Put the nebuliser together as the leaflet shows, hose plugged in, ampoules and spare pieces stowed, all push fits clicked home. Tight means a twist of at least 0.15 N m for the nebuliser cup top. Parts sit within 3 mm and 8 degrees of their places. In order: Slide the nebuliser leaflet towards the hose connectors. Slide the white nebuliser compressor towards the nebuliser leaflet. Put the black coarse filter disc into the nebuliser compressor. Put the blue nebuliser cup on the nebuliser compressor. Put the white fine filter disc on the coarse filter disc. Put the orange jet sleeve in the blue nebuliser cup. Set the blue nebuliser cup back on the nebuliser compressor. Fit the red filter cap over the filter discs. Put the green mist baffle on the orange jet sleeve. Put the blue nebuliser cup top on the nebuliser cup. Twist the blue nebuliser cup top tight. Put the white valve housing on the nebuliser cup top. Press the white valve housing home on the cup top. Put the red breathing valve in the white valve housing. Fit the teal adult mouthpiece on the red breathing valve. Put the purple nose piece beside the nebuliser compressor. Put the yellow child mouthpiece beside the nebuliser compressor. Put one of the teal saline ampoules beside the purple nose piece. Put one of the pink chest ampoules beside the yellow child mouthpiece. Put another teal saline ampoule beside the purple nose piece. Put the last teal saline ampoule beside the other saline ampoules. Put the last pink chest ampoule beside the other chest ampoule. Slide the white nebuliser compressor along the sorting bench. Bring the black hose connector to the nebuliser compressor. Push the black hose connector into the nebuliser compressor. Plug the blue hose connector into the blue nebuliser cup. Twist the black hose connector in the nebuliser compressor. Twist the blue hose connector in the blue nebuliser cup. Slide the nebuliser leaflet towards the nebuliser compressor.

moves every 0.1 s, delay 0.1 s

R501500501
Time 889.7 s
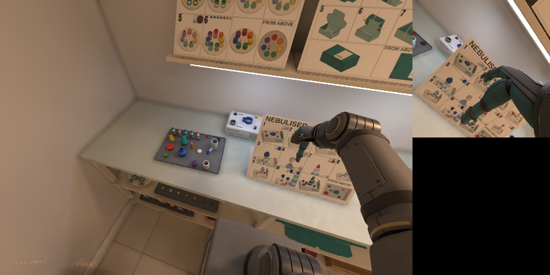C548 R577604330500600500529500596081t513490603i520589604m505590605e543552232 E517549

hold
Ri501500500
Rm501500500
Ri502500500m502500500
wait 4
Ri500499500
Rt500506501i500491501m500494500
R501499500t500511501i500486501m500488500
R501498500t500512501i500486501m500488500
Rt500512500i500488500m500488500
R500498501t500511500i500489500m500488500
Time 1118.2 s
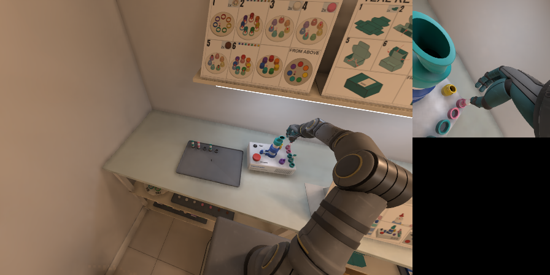C548 R606645380511599503506496600021t512522605i520556606m506556605e578567285 E517549

R436503524501531505500
R432502522502533505500
R430500521502533505500
R428499517503533505500
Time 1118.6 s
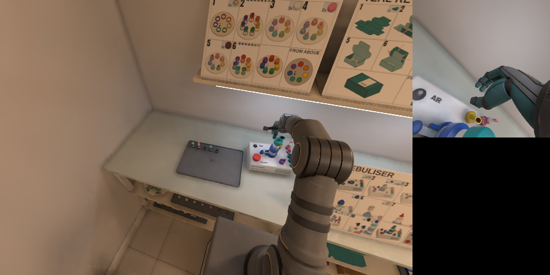C548 R586646387505600501537498593022t512522605i520556606m506556605e557564294 E517549

R427498514503532504500
R425497511504531504500
R425497508504530504500
R425497505504530504500
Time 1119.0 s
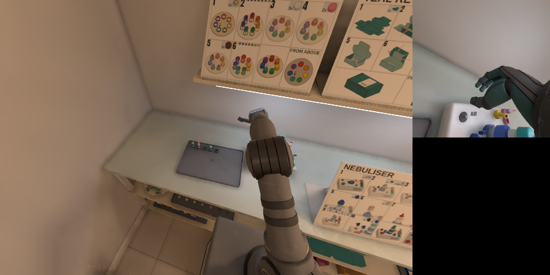C548 R563646391500600503567498575022t512522605i520556606m506556605e534569298 E517549

R425497502504529504500
R425497499505528504500
R425498495505526504500
R426500492505524503500
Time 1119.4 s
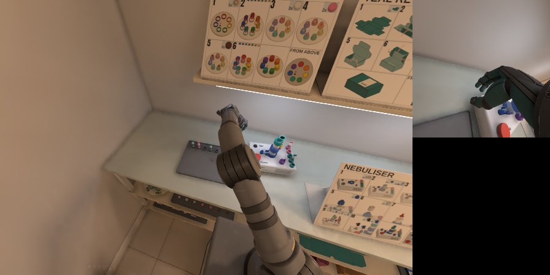C548 R543644392497600508586499550022t512522605i520556606m506556605e521575297 E517549

R427504489505522503500
R431511486505519503500
R437519484504515503500
R452528485503510502500
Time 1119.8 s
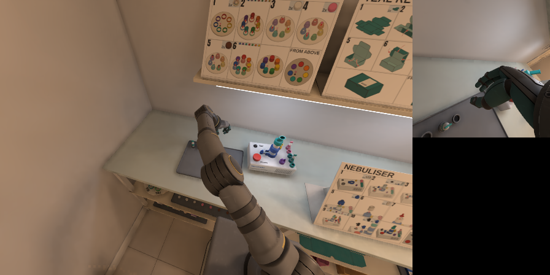C548 R520645389496599515596499529022t512522605i520556606m506556605e512584296 E517549

R468534488502506501500
R484535493
R493530496
R498520499
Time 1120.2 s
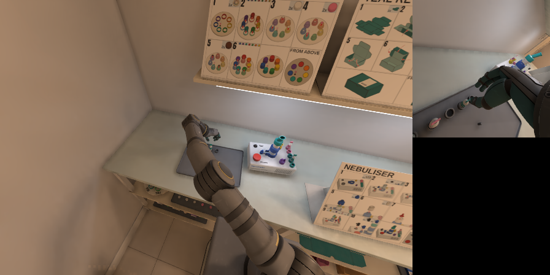C548 R509655386497598517598500522022t512522605i520556606m506556605e508591296 E517549

hold
hold
hold
hold
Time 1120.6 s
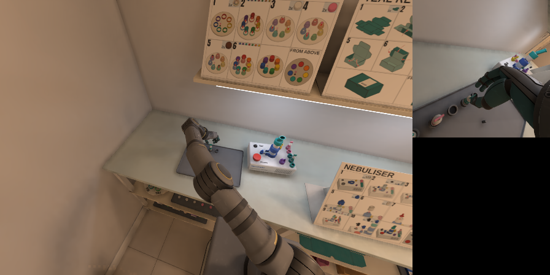C548 R509659385497598517598500522022t512522605i520556606m506556605e507594296 E517549

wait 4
R502499500
hold
hold
hold
R502503499
R503506498
R503512498
R502515499
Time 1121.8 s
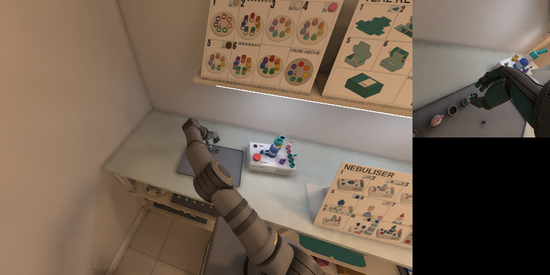C548 R509660385496598517598500522022t512522605i520556606m506556605e507594296 E517549

R501516500
R501516500
R501515500
R501513500
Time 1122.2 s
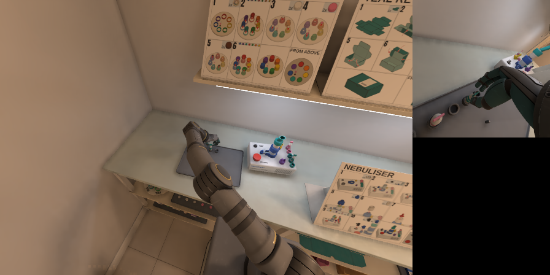C548 R509665385497598517598500522022t512522605i520556606m506556605e507596297 E517549

R501511500
R501509500
hold
hold
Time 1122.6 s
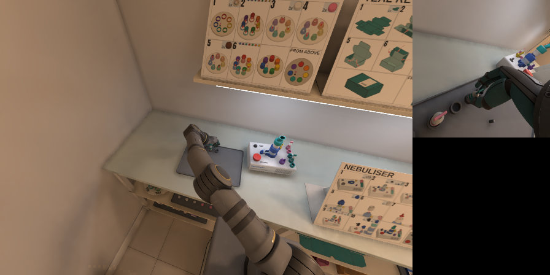C548 R510669385497598517598500522022t512522605i520556606m506556605e507599297 E517549

hold
hold
Rt501504500i500496500m500498500
Rt501506500i500494500m500496500
Rt500506500i500494500
